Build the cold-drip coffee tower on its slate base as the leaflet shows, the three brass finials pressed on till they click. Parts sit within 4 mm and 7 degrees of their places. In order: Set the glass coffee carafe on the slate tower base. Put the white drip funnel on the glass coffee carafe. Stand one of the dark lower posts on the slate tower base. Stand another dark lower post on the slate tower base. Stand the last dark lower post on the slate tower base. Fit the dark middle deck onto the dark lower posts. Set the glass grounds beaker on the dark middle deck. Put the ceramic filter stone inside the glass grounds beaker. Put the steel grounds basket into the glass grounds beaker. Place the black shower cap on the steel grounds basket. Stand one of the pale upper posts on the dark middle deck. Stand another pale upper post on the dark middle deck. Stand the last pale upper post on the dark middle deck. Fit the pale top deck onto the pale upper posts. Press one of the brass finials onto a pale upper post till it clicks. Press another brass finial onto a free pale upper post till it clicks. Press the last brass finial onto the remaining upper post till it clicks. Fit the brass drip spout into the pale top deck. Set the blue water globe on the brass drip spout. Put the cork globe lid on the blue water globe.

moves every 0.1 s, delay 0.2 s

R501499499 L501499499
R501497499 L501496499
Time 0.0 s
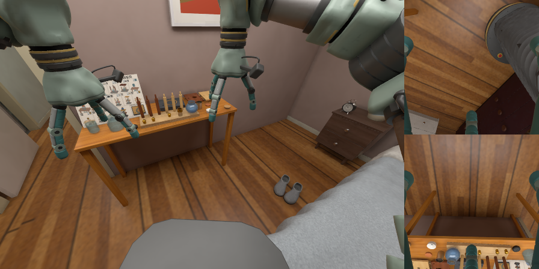C539 R519547343500600500400500504142t500418647i571541647m429541647e575506304 L439552315500600500600500497142t500582647i571459647m429459647e382520285

R501491498e498493501 L501491499e501493501
R501482498e499485501 L501482499e501484501
R501473498e498476501 L501473498e501475501
R501466498e497470500 L502466498e502469501
R501466499e497470500 L501466498e502469501
R501467499e497470500 L501467499e502469501
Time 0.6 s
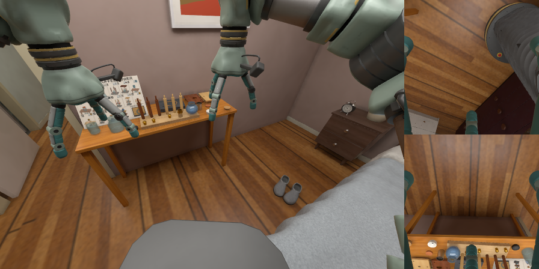C539 R519546343500600500400500504142t500418647i571541647m429541647e575506304 L439552315500600500600500497142t500582647i571459647m429459647e382519284

R501471499e498473501 L501470499e501472502
R501472499e499474501 L501471499e501472502
R501472499e499473501 L501471499e501472502
R502471498e499473501 L501470499e501472502
R502472498e499474501 L501471498e501473502
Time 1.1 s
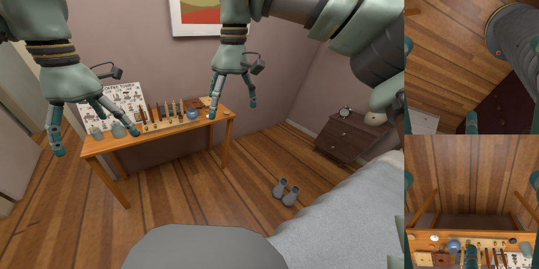C539 R519545343500600500400500504142t500418647i571541647m429541647e574504304 L439550315500600500600500497142t500582647i571459647m429459647e382517284

R502476498e500478503 L501476498e500477503
R501485499e501485504 L502485498e499484503
hold
hold
hold
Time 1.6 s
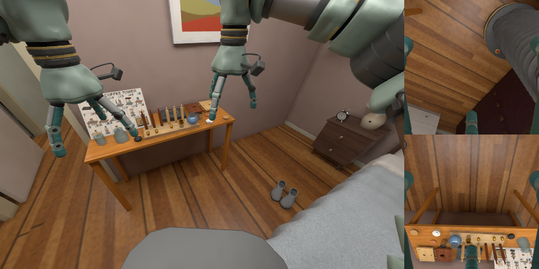C539 R519546343500600500400500504142t500418647i571541647m429541647e575506304 L439551315500600500600500497142t500582647i571459647m429459647e382519285

R501498498
hold
hold
hold
L501498499
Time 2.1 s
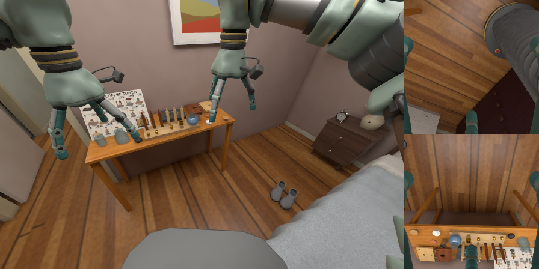C539 R519547343500600500400500504142t500418647i571541647m429541647e575507304 L439552315500600500600500497142t500582647i571459647m429459647e382520285

B502500501
B503500501
B504500502
B505500502
B506500502
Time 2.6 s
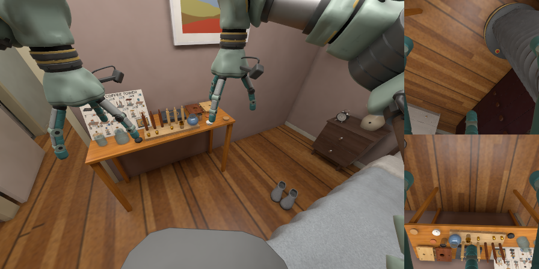C539 R519547343500600500400500504142t500418647i571541647m429541647e575507304 L439552315500600500600500497142t500582647i571459647m429459647e382520285

B507499502
B508499503
B509499504
B510500504
B510500504
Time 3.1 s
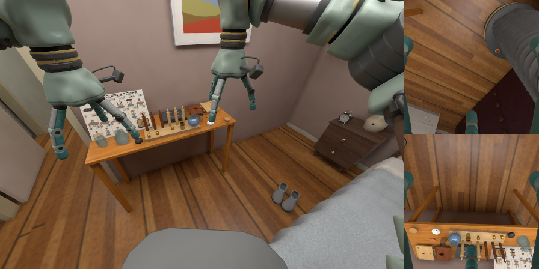C539 R519547343500600500400500504142t500418647i571541647m429541647e575507305 L439552315500600500600500497142t500582647i571459647m429459647e382520285

B511500504
B511500505
B511500505
B511499505
B512499504
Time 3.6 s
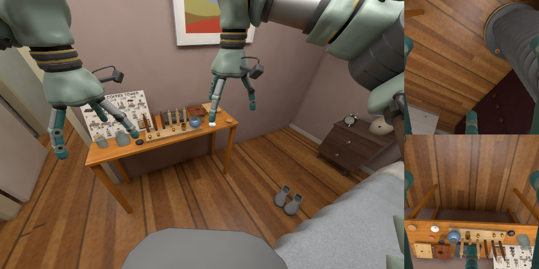C539 R519547343500600500400500504142t500418647i571541647m429541647e575507304 L439552315500600500600500497142t500582647i571459647m429459647e382520285

B512499504
B512500504
B511500505
B511500505
B511499505
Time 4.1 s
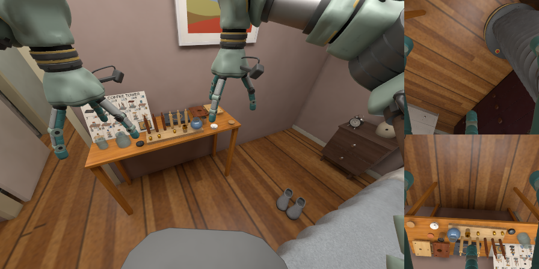C539 R519547343500600500400500504142t500418647i571541647m429541647e575507304 L439552315500600500600500497142t500582647i571459647m429459647e382520285

B510499504
B509500504
B509500503
B508500503
B507499503
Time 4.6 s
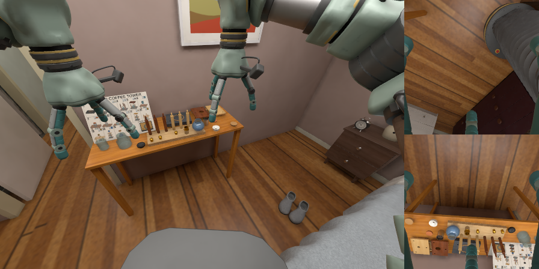C539 R519547343500600500400500504142t500418647i571541647m429541647e575507304 L439552315500600500600500497142t500582647i571459647m429459647e382520285

B506500503
B505500502
B504500501
B503500501
hold
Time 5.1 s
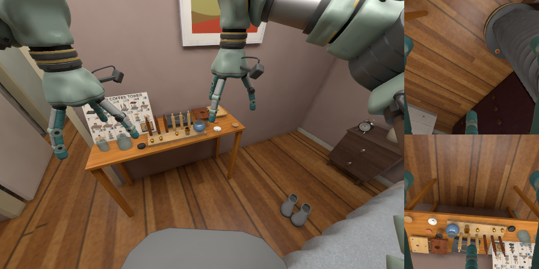C539 R519547343500600500400500504142t500418647i571541647m429541647e575507304 L439552315500600500600500497142t500582647i571459647m429459647e382520284

hold
hold
hold
hold
hold
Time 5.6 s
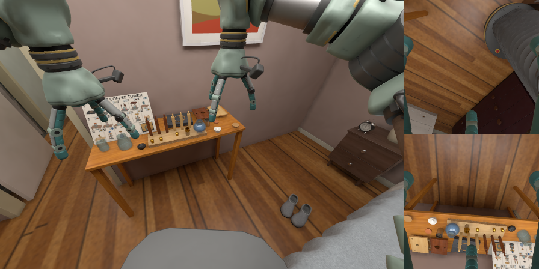C539 R519547343500600500400500504142t500418647i571541647m429541647e575507304 L439552315500600500600500497142t500582647i571459647m429459647e382520285

hold
hold
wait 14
B503502500
B511506500
B521511500
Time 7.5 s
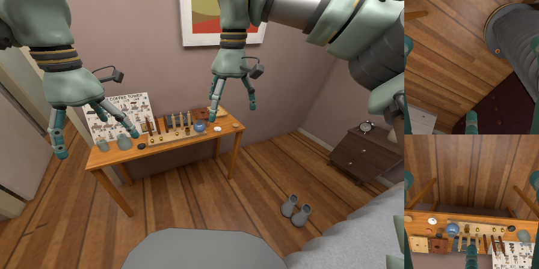C539 R519547343500600500400500504142t500418647i571541647m429541647e575507304 L439552315500600500600500497142t500582647i571459647m429459647e382520285

B531516499
B539521499
B546525499
B551527499
B553528499
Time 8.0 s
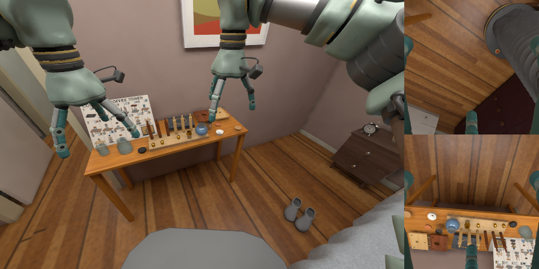C539 R519547344500600500400500504142t500418647i571541647m429541647e573507308 L439552316500600500600500497142t500582647i571459647m429459647e380520289

B552527499
B550526499
B546524499
B539521500
B531517500
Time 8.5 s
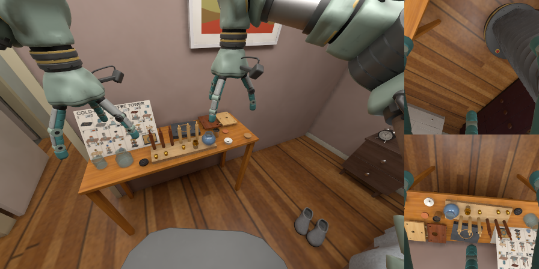C539 R519547343500600500400500504142t500418647i571541647m429541647e574507306 L439552315500600500600500497142t500582647i571459647m429459647e381520286

B521511500
B511506499
B505501501
B507498505
B515496511
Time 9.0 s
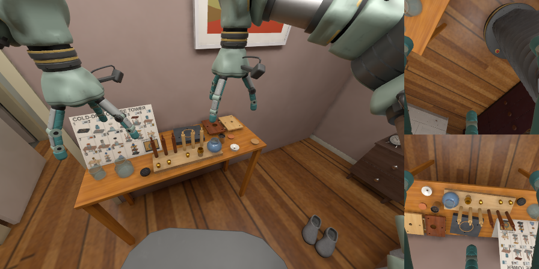C539 R520547342500600499400500504142t500418647i571541647m429541647e577506302 L440552314501600499600499497142t500582647i571459647m429459647e383519283

B523494517
B530493521
B537491526
B543490530
B547489534
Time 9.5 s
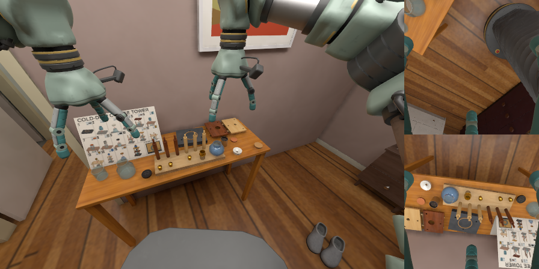C539 R519547344500600500400500504142t500418647i571541647m429541647e574507308 L439553317500600500600500497142t500582647i571459647m429459647e382520287

B550488536
B554487538
B556487540
B557487541
B557487541
